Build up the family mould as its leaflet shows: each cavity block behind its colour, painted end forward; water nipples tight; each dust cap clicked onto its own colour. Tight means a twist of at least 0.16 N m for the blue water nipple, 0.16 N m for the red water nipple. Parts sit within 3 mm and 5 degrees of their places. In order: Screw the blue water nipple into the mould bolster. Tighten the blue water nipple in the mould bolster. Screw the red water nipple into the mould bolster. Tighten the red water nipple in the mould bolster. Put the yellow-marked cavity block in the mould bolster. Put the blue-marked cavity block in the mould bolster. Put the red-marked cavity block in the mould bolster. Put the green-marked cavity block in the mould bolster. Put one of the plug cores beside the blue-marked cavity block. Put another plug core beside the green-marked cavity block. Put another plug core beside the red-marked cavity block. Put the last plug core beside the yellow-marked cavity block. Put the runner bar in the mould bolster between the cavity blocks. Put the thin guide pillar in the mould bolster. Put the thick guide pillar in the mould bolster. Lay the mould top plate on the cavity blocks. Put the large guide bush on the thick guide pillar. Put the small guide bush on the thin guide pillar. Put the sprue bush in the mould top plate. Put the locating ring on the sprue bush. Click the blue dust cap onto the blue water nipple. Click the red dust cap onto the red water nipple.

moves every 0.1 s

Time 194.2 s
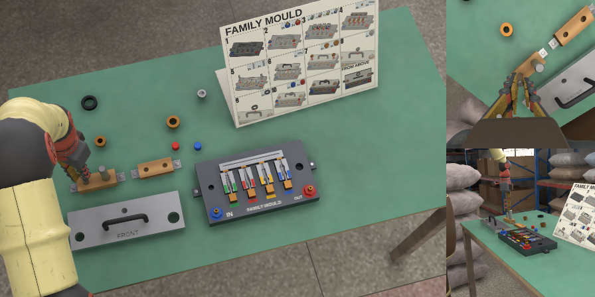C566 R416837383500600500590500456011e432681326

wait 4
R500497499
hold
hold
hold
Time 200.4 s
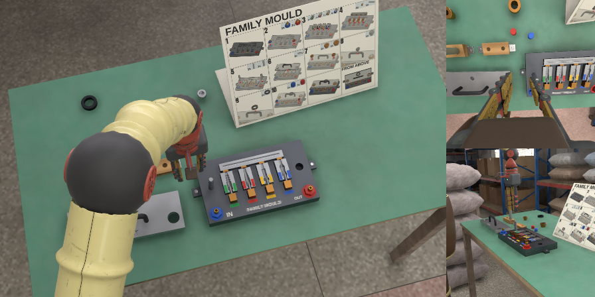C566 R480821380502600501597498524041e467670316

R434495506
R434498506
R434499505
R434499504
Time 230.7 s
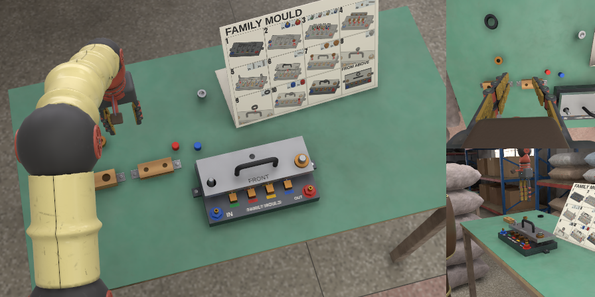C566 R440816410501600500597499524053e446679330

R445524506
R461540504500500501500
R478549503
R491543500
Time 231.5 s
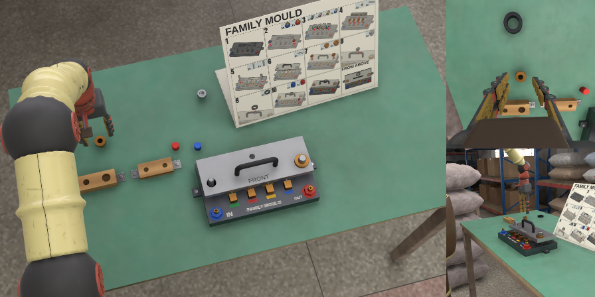C566 R422840413500600500597500524053e436694341

hold
hold
hold
hold
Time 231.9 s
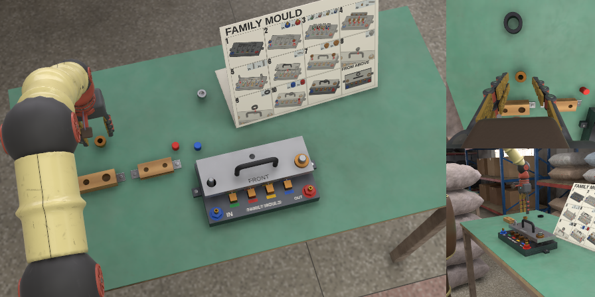C566 R422841413500600500597500524053e436695341

R500498499
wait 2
R500506499
R500514498
R500518498
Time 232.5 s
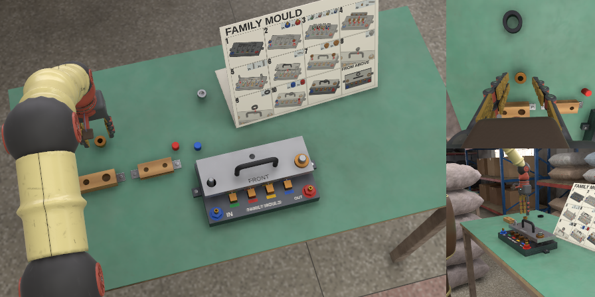C566 R422844413500600500597500524053e435697342

R500515499
R500507498
R500501498
hold
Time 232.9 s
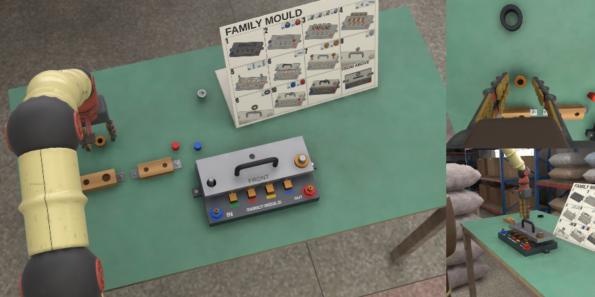C566 R422849413500600500597500524053e435700344

R500498498500500500468
hold
hold
hold
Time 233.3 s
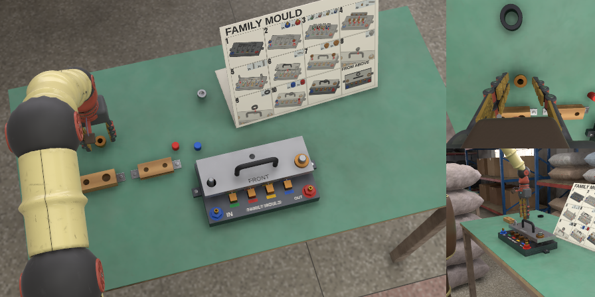C566 R422849413500600500597500524051e435700344

R500498499
hold
hold
hold
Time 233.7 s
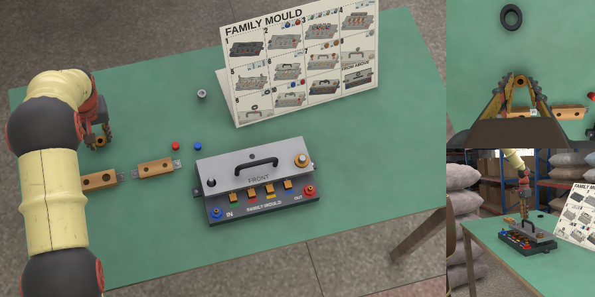C566 R422849413500600500597500524029e435700344

hold
hold
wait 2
R500498499500500500490
hold
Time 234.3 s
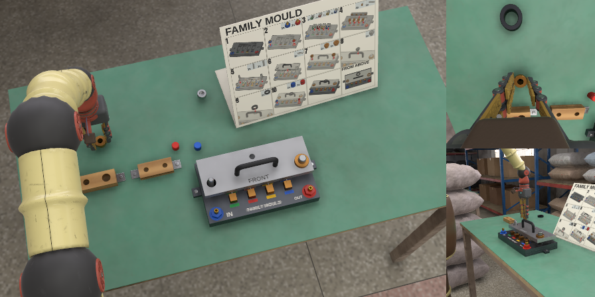C566 R422849413500600500597500524028e435700344

hold
hold
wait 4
R499498498
hold
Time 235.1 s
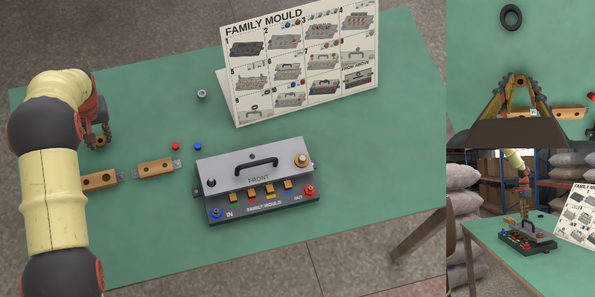C566 R422849413500600500597500524028e435700344

hold
Re499500505
hold
R500496499
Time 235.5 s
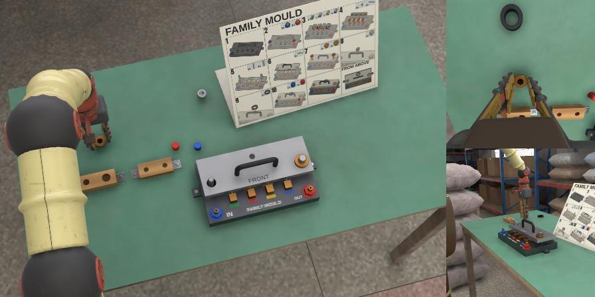C566 R422849412500600500597500524028e435699345

R501486499
R502474498
R506458496
R513449492
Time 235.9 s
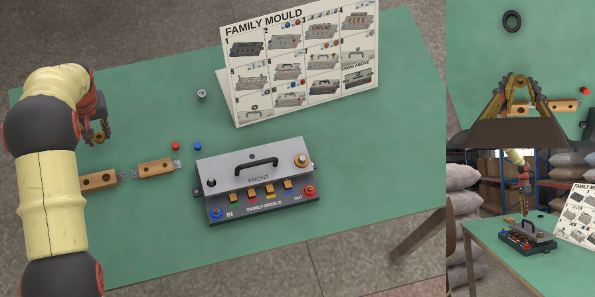C566 R424839412500600500597500524028e437692340

R525448488
R537455482
R547467478
R553479476499500500500
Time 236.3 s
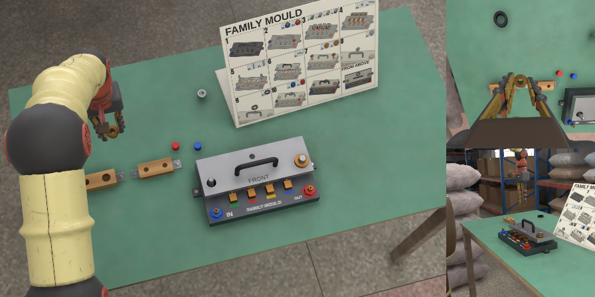C566 R435821407499600501597500524028e445678329

R556490474
R557495474499500500500
R557498473499500500500
R557499473
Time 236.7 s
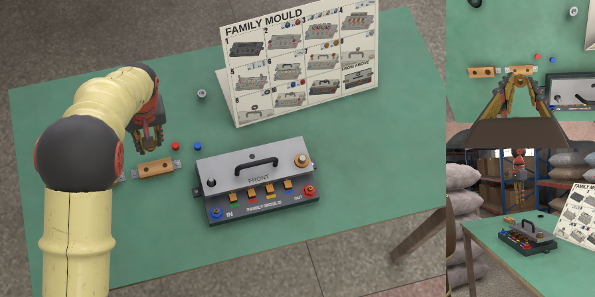C566 R463818394498600500597502524028e458672322

R557499473499500499500
R557499473
R555500475499500500500
R550504476
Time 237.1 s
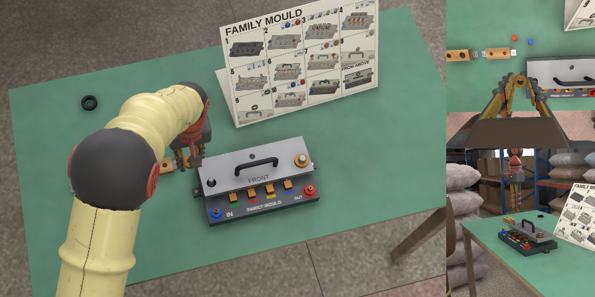C566 R487818383497600499597503524028e469671316

R535510483
R519513490
R507509496
hold
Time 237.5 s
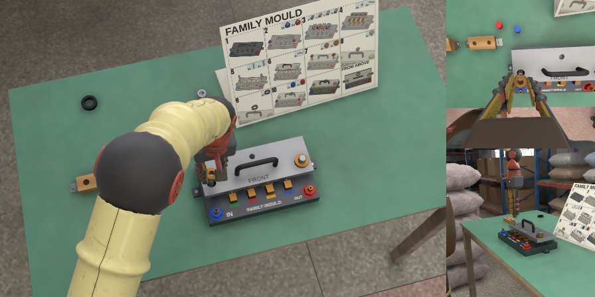C566 R497823379497600499597503524028e475673317

hold
hold
R499503497501500498500
R498508497502500497500
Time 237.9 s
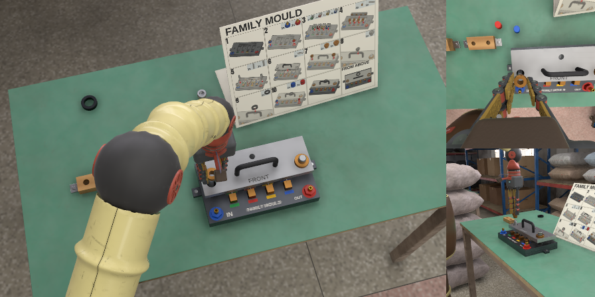C566 R497823378499600499597501524028e475673317

R497509498502500498500
R499508498
R500511498
R500514499
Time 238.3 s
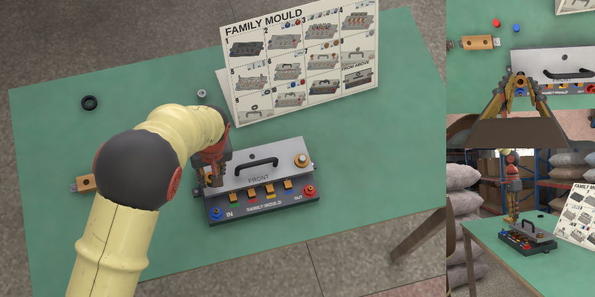C566 R496828378500600501597499524028e475675319

R500513499
R500510499
R500509498
R500510498
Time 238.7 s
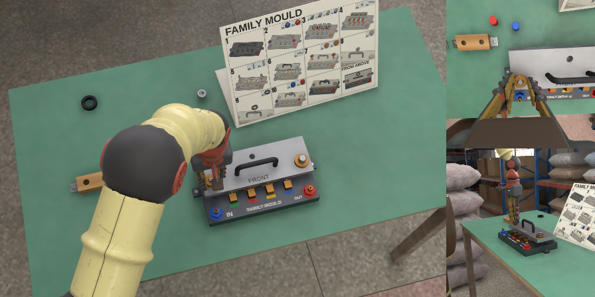C566 R497834378500600501597499524028e476679322

R500507498
hold
hold
R499499498500500500513
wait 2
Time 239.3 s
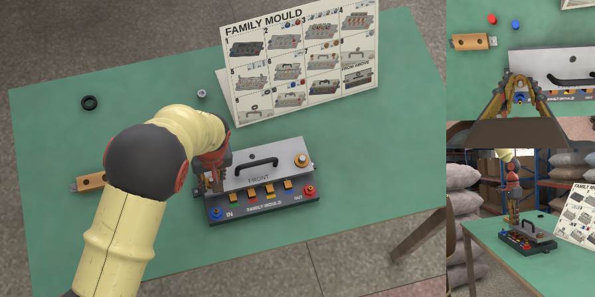C566 R497836378500600501597500524028e476680323

hold
hold
hold
hold
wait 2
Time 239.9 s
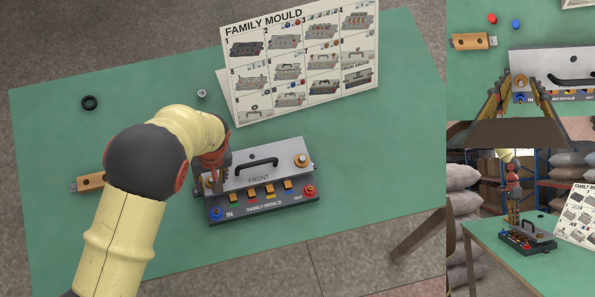C566 R496837378500600501597500524041e476680323

R500498499
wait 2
R500487499
R500475501500501500506
R498469513501508500500
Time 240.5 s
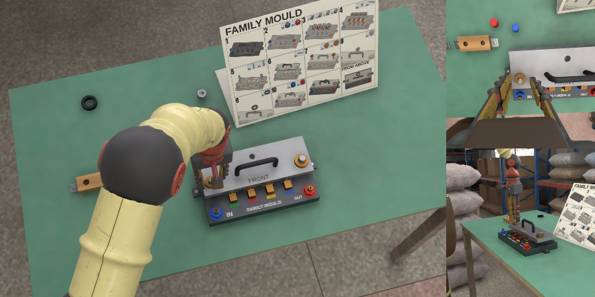C566 R496830379500600501597500522042e475677320

R496472526501516500500
R495482540502523500500
R494493547503527500500
R494499550503529500500
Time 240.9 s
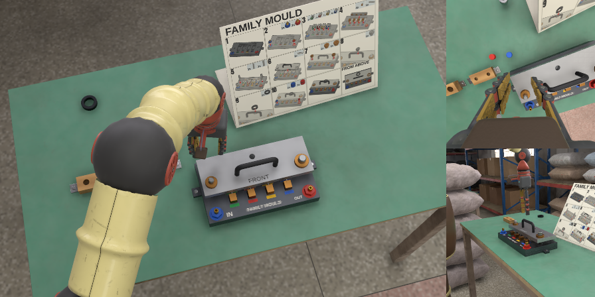C566 R494824397502600504599499487047e473678324

R494498549503529500500
R494497548504529500500
R494497547504528499500
R494498547503528499500
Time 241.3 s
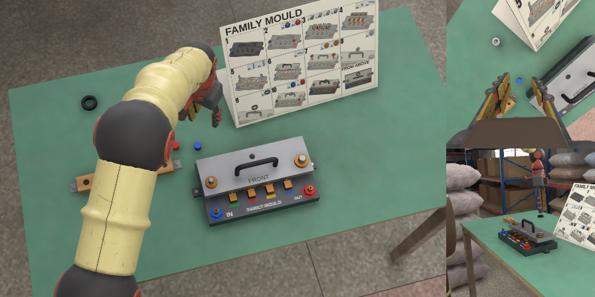C566 R493824416504600506587499451048e471686335

R493500548503529499500
R494505548503529498500
R494510547503528497500
R495519541503524498500
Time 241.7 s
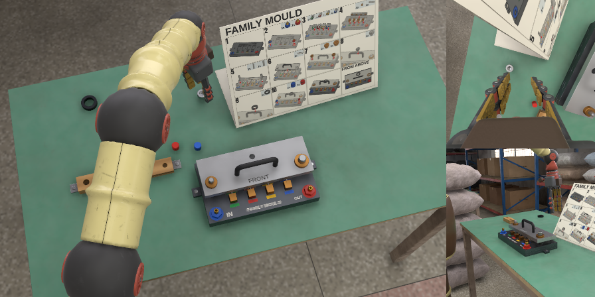C566 R490828440510599505554499416048e468699347

R496527533503520498500
R498528519502512499500
R499522507502505499500
R500510500
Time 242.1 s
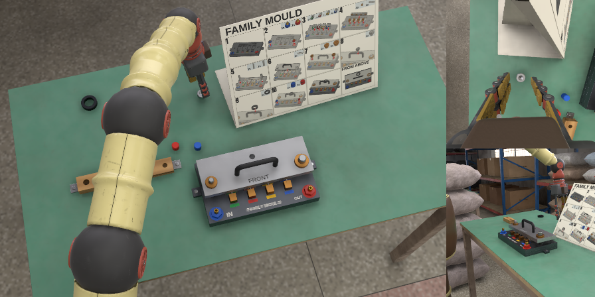C566 R489839448513599505540499408048e467714356

hold
hold
R500499499
R500501499
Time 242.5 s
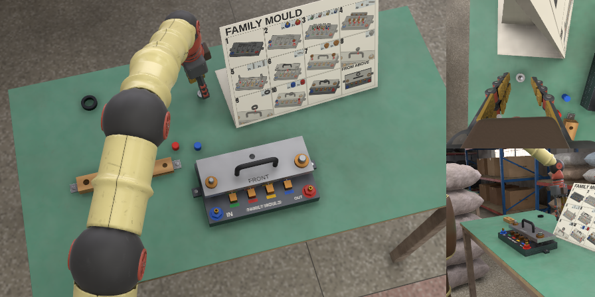C566 R489840448513599506541500409048e467714356

R500507499
R499514499
R499518498
R500516498
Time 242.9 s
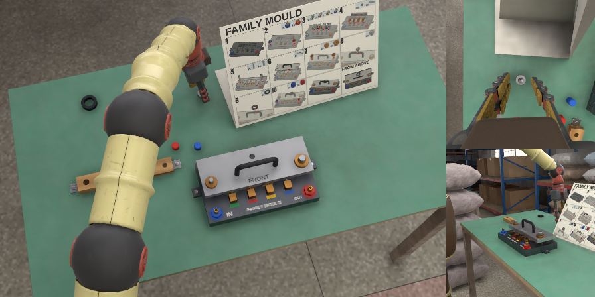C566 R489845448513599506541500409048e467718357

R500508498
hold
hold
R500498499500500500468
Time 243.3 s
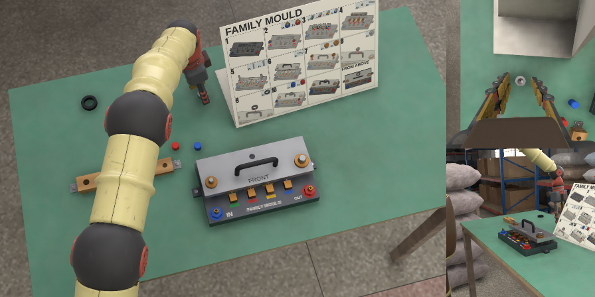C566 R489848448513599506541500409048e467719357

hold
R500498499
hold
hold
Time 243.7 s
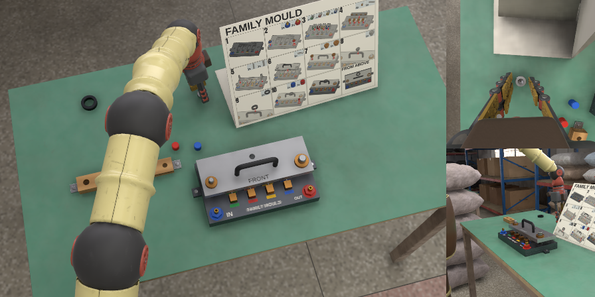C566 R489848448513599506541500409032e467720358

hold
hold
hold
hold
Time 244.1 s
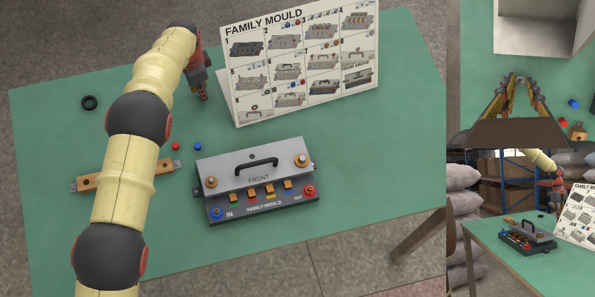C566 R489848448513599506541500409024e467720358

hold
hold
hold
R499487498
R499474498
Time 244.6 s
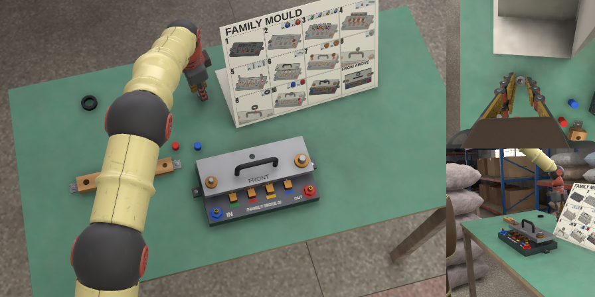C566 R489848448513599505541500409024e467719357

R499458497500499500500
R500450492500497500500
R502456481500489500500
R506471468500481500500
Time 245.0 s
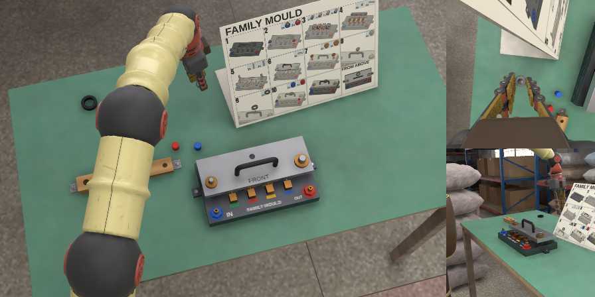C566 R489829445513599508548501412024e467704350

R515487460499476500500
R524494460499474500500
R529499460499473501500
R530499461500472500500
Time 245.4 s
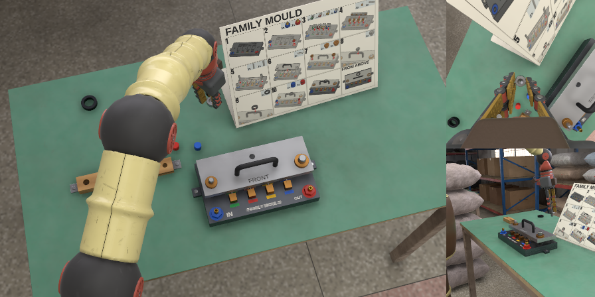C566 R498826427509599511577501436024e472691340

R530498461500472500500
R529497460500473500500
R530498460500473500500
R530498461500472499500
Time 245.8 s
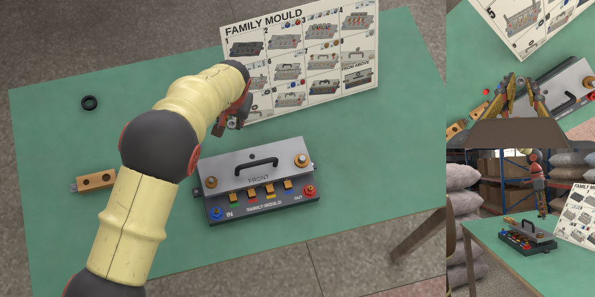C566 R511826411503599515596501473024e481685329

R529499463499473500500
R527501466499476500500
R519506476500483500500
R510510486500490499500
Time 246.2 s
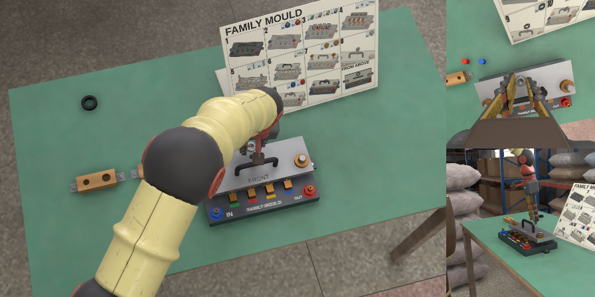C566 R522828397497599515600502507024e489683323

R503507494
hold
R500497498
hold
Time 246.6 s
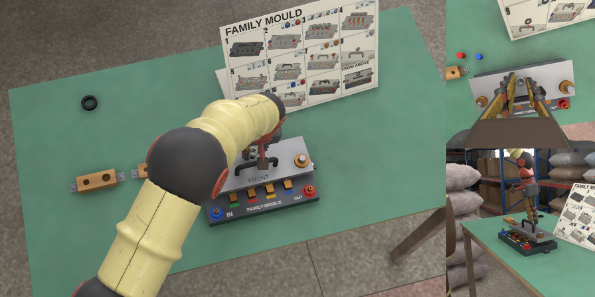C566 R523830396498599514599501510024e489684323

hold
hold
R499498499
R498499499
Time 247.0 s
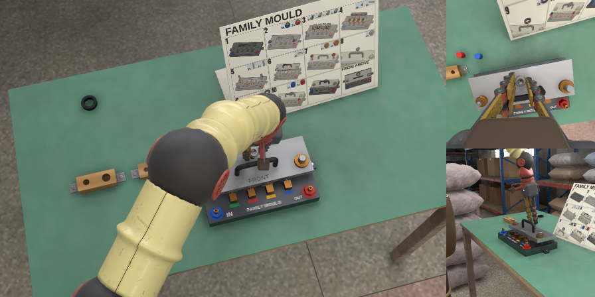C566 R523830396498599514599501510024e490684323

R498501499501500499500
R498503498
R499505498
R500507499
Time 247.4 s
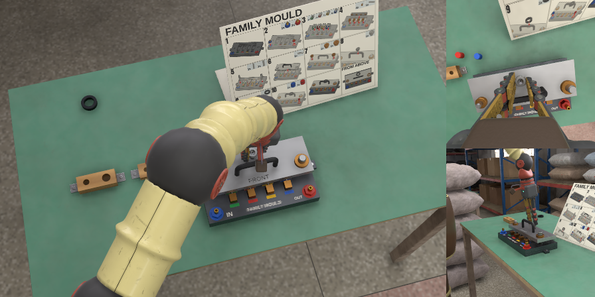C566 R522832396499599515599500510024e489685324

R500509499
R500510499
R499506498
hold
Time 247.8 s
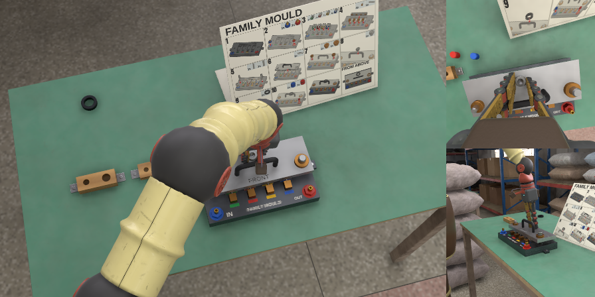C566 R523836396498599515599500510024e490687325

hold
hold
R500499499500500500513
hold
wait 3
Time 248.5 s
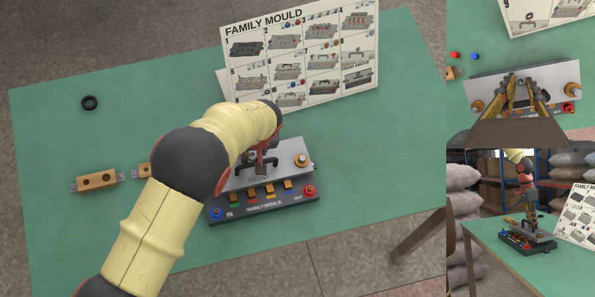C566 R522836396498599515599500510026e490688326

hold
hold
hold
hold
hold
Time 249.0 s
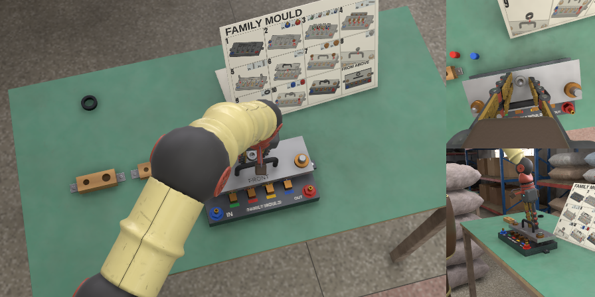C566 R522836396499599515599500510037e490688326

R498487500500500500529
R492477502
R475475509500499500500
R456482515498497500500
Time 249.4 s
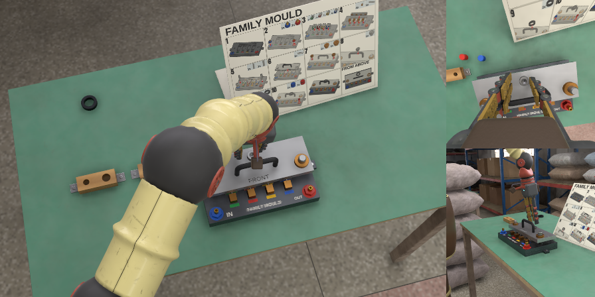C566 R518829398498599515599500511043e486683324

R445490522497497500500
R441496524497497500500
R441499524498497500500
R442498523498497500500
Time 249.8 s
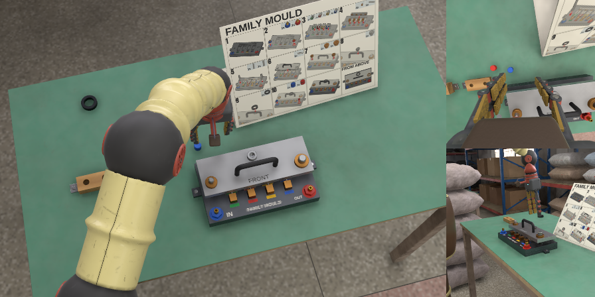C566 R493827408499599511599499515066e473683330

R442498523
R441498523499498501500
R441498523498497501500
R441498523498497500500
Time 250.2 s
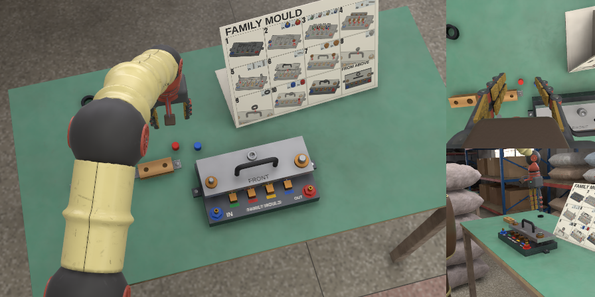C566 R468827419499600507598500519066e460687337

R441498524498497500500
R441498523498497500500
R442499523499497500500
R442500523499497501500
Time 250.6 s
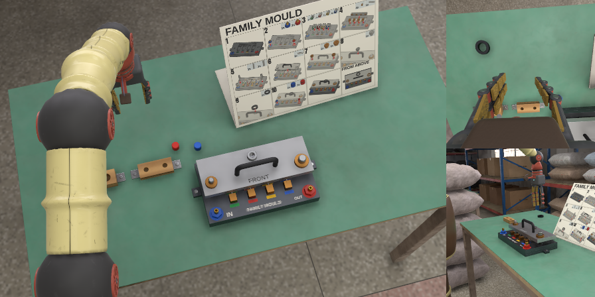C566 R446827429500600504597499522066e447694344

R442504523499497501500
R444510522498498500500
R450521519498498500500
R458529516
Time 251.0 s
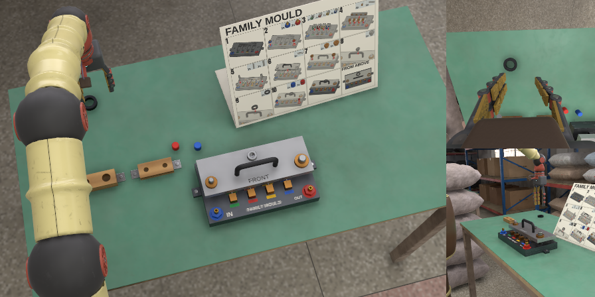C566 R419832441501600500597499526066e434707352

R475529509500499501500
R490522503501499501500
R499511499
hold
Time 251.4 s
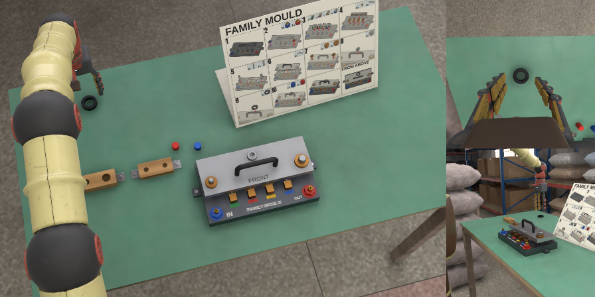C566 R412843444500600499596500528066e430717356

hold
R500499499
R500501499
R500508499
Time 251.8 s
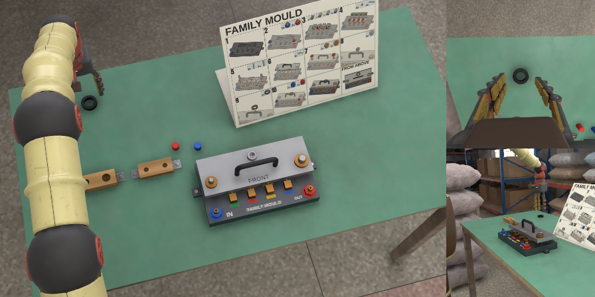C566 R412843444500600500596500528066e430717356

R500515498
R500519498
R500516499
R500509498
